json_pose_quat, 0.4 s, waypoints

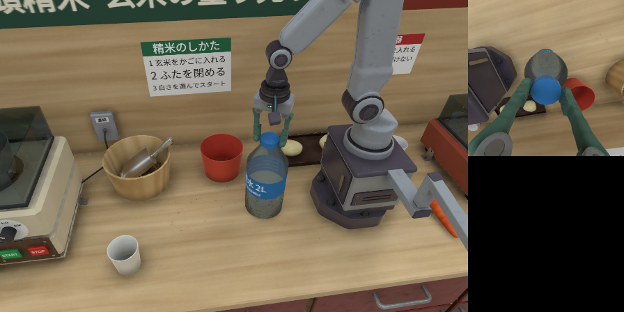R 265 -9 266, 0 0 -100, 89 -46 0, 49. Camera 453 634 800, -11 -73 -67, -99 14 1
{"arm": {"position": [0.265, -0.009, 0.266], "rotation": [0.000, -0.856, -0.517, -0.001], "gripper": 0.049}}

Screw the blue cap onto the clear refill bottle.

{"arm": {"position": [0.263, -0.009, 0.266], "rotation": [0.000, -0.858, -0.513, 0.005], "gripper": 0.075}}
